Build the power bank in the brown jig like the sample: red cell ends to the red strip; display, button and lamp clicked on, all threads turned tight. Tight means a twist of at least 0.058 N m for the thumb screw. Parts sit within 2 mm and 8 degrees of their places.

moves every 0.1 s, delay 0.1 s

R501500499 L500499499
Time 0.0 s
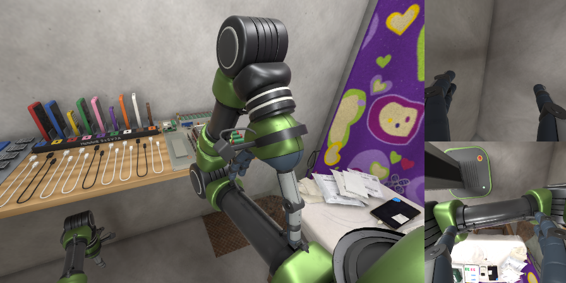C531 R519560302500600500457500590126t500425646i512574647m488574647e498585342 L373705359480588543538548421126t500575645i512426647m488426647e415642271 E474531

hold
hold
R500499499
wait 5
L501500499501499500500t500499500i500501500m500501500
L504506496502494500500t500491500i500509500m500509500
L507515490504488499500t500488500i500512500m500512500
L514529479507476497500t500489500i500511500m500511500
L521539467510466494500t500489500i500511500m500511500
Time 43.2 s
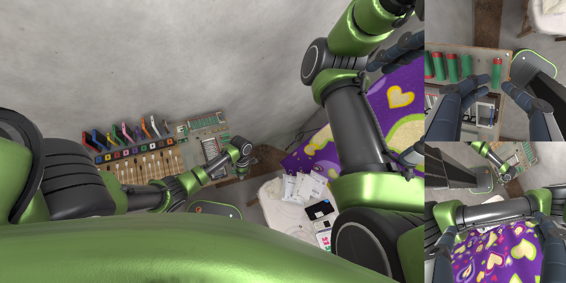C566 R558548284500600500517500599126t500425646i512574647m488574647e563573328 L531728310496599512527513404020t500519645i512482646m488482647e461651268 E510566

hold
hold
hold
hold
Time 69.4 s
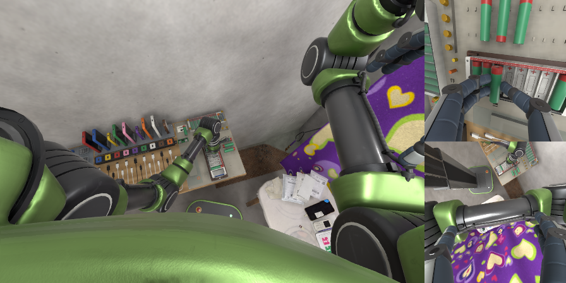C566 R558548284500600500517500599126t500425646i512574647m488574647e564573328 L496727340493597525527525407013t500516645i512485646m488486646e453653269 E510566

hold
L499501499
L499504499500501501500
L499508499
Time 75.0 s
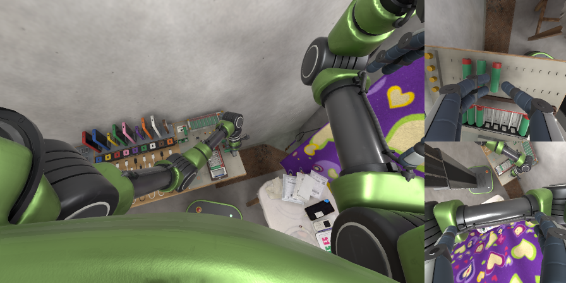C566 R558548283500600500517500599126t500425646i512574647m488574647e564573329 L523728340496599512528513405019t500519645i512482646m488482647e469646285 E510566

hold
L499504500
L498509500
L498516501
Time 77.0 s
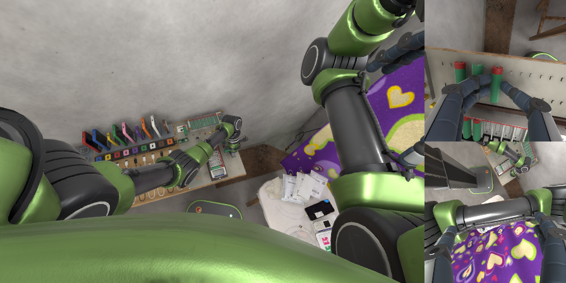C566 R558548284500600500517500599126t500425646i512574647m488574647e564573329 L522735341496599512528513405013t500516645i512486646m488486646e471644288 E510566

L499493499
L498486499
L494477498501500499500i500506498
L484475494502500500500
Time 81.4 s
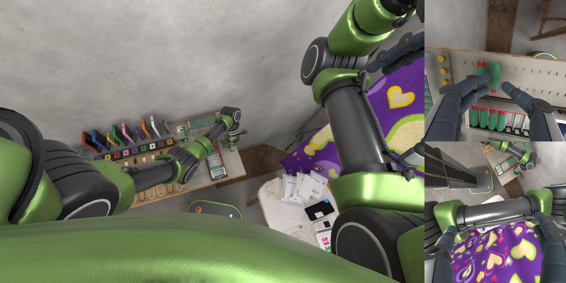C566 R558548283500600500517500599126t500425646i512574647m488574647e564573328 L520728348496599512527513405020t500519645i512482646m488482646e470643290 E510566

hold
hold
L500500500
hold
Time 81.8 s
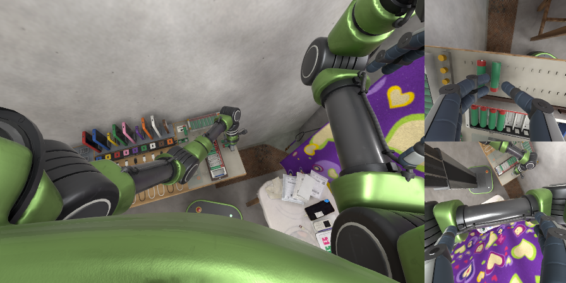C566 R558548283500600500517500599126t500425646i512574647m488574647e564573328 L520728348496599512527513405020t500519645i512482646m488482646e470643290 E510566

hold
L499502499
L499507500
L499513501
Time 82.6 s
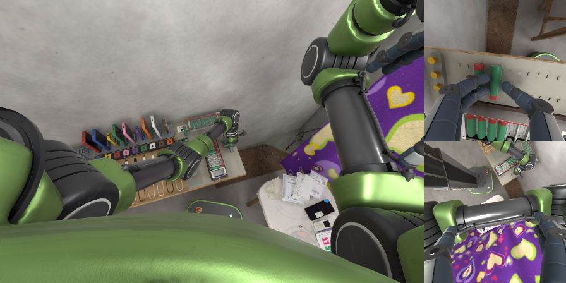C566 R558548283500600500517500599126t500425646i512574647m488574647e564573328 L520735349497599512528512405019t500519645i512483646m488483646e472641294 E510566

L499503499500500500500
Li500498501m500498501
Lm500497501
L499501499i500497501
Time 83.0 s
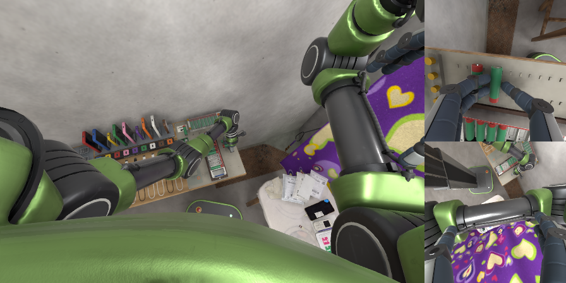C566 R558548284500600500517500599126t500425646i512574647m488574647e564573329 L520735349497599512528513405018t500519645i512484646m488484646e473640295 E510566

Li500497502
Lt500498500i500500501m500500501
Lt500496500i500503501m500503501
Li500504501
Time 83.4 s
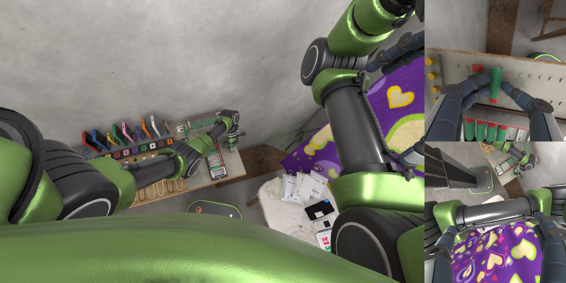C566 R558548284500600500517500599126t500425646i512574647m488574647e564573329 L520735349497599512528513405015t500517645i512485646m488485646e473640295 E510566

Lt500501500i500499500m500499500
Lt500497499i500501499m500501499
Lt500493497i500504498m500504498
Lt500492497i500505498m500505498
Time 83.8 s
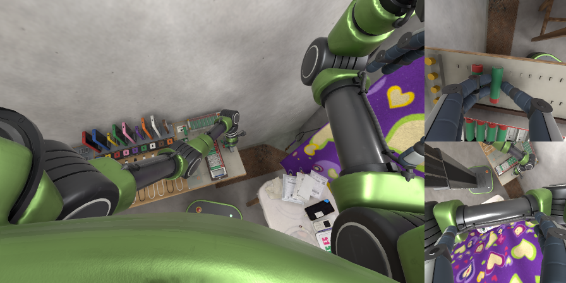C566 R558548283500600500517500599126t500425646i512574647m488574647e564573329 L520735349497599512528512405014t500517645i512486646m488486646e473640295 E510566

L499494498499502500500
L498488497499505500500
L495483494498518501500
L492482489497533501500
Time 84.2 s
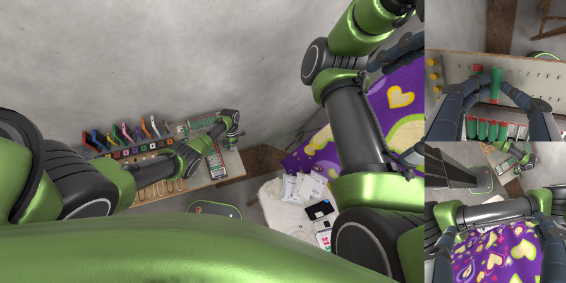C566 R558548283500600500517500599126t500425646i512574647m488574647e564573328 L519732348498599511517511402013t500516645i512486646m488486646e472641293 E510566

L488484484499551500500
L486488480503562498500
L484492477507569497500
L483493476508571498500
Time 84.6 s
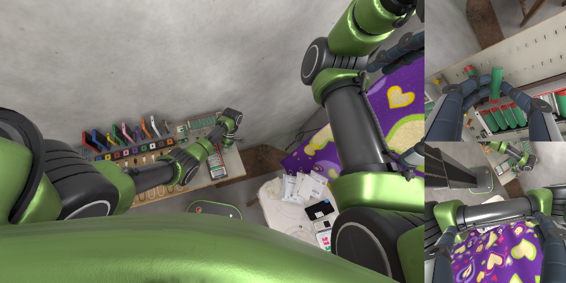C566 R558548283500600500517500599126t500425646i512574647m488574647e564573328 L516728343507599513458514411013t500516645i512486646m488486646e469645285 E510566

L483493476504572501500
L484493477498572505500
L486493479492572508500
L486493480488573508500
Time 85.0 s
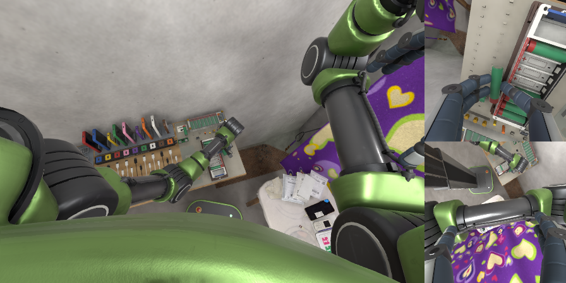C566 R558548284500600500517500599126t500425646i512574647m488574647e564573329 L511726335513599504405513473013t500516645i512486646m488486646e464650276 E510566

L486493480488572504500
L484494479490572499500
L483494477493572493500
L483494477495571489500
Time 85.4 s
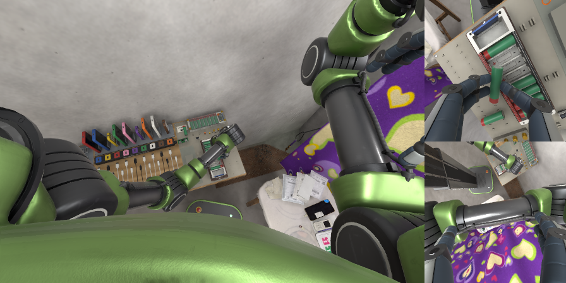C566 R558548283500600500517500599126t500425646i512574647m488574647e564573328 L506724328506598483416514552013t500516644i512486646m488486646e457652267 E510566

L484497480497563487500
L487502484498553487500
L491508490499535491500
L496512494500519495500
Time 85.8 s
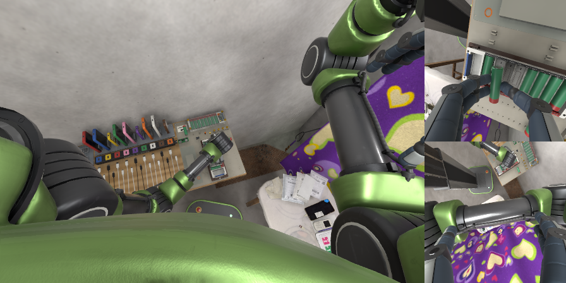C566 R558548284500600500517500599126t500425646i512574647m488574647e564573329 L502725323507597476467525591013t500516644i512486646m488486646e447654257 E510566

L499510497500507498500
hold
hold
hold
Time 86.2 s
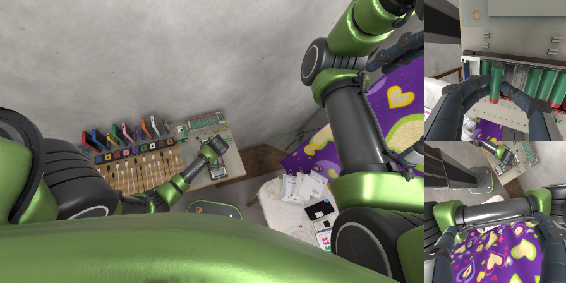C566 R558548284500600500517500599126t500425646i512574647m488574647e564573328 L502727322507597475474526593013t500516644i512486646m488486646e446654255 E510566

hold
hold
hold
L499502499
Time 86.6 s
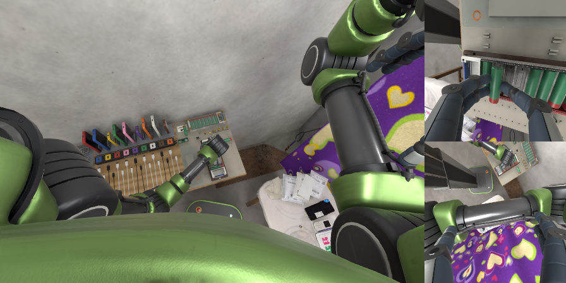C566 R558548284500600500517500599126t500425646i512574647m488574647e564573329 L502727322507597475474526593013t500516644i512486646m488486646e446654256 E510566

L499505499
L499509499
L499511498
L499509499
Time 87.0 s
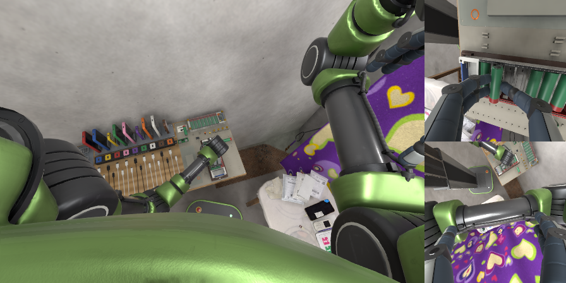C566 R558548284500600500517500599126t500425646i512574647m488574647e564573329 L501730322507597475474526593013t500516644i512486646m488486646e446654256 E510566

L499506499
L500503499
L500501499
hold
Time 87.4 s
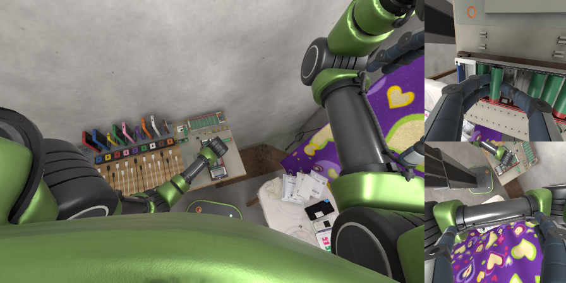C566 R558548284500600500517500599126t500425646i512574647m488574647e564573329 L501732321507597475474526593013t500516644i512486646m488486646e446654256 E510566

hold
hold
Lt500496499i500504499m500504499
Lt500499500i500501500m500501500
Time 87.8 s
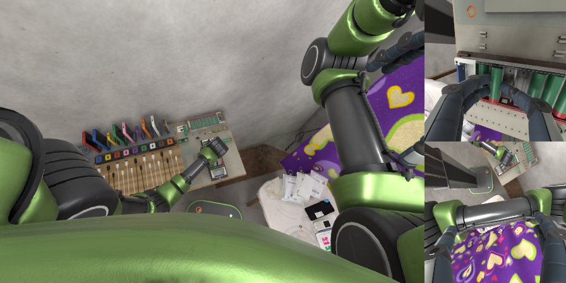C566 R558548284500600500517500599126t500425646i512574647m488574647e564573329 L501732321507597475474526593014t500516645i512486646m488486646e446654256 E510566

L499498499t500501500i500499500m500499500
L500493500
L502488506
L508484519502500500500i500498500m500499500
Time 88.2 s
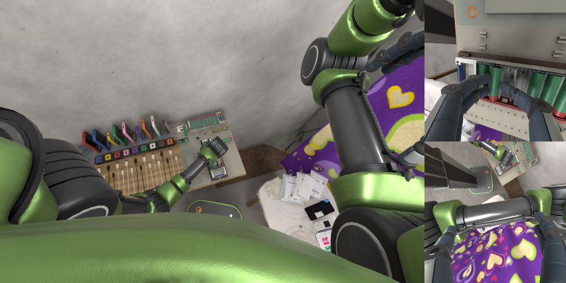C566 R558548284500600500517500599126t500425646i512574647m488574647e564573329 L502730322507597475473526593015t500517645i512485646m488485646e446654256 E510566

L516485535504499501500t500501500m500498500
L524490552506499502500
L530496563507499502500t500501501
L532499568507500502500t500501501i500499501m500499501
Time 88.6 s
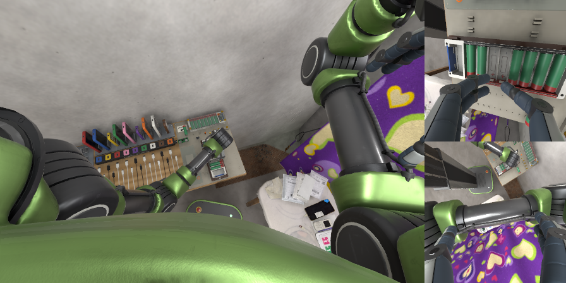C566 R558548284500600500517500599126t500425646i512574647m488574647e564573329 L509727338506598480472520594018t500518645i512483646m488483646e455653267 E510566

L530501563507500502500
L523502548506500501500i500499500
L514503530
L506502513
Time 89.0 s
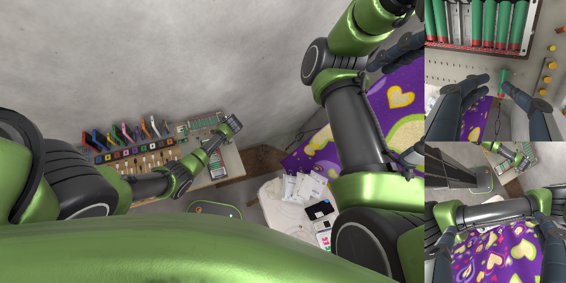C566 R558548283500600500517500599126t500425646i512574647m488574647e564573328 L517728355504599486472514595020t500519646i512482647m488482647e466647281 E510566

hold
L499500500501500500500
hold
hold
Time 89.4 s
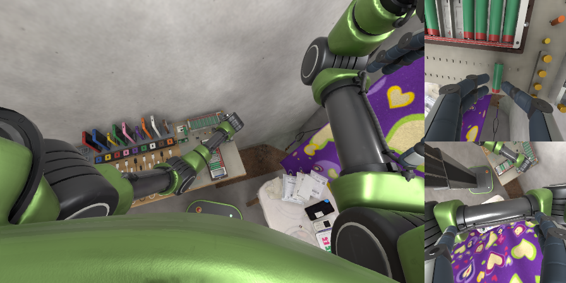C566 R558548283500600500517500599126t500425646i512574647m488574647e564573329 L518728357504599487472513595020t500519646i512482646m488482647e468647283 E510566

hold
L500499499
L500500499
L500505499
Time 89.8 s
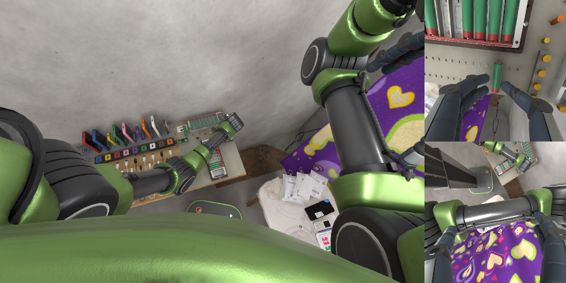C566 R558548283500600500517500599126t500425646i512574647m488574647e564573328 L518728357504599488472513595020t500519646i512482646m488482647e468647282 E510566

L500511499
L500516500
L501518500
L500515500
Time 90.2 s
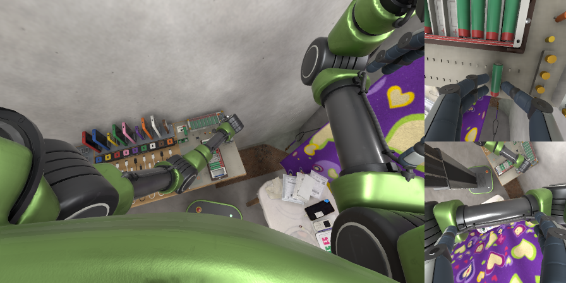C566 R558548283500600500517500599126t500425646i512574647m488574647e564573329 L518733357504599488472513595020t500519646i512482646m488482647e469646284 E510566

L500509499
hold
L499501499
hold
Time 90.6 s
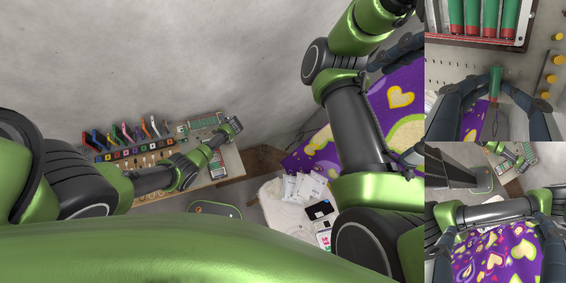C566 R558548283500600500517500599126t500425646i512574647m488574647e564573328 L518735357504599488472513595020t500519646i512482646m488482647e470645285 E510566

hold
Lt500501500
hold
Lt500495500i500505500m500506500
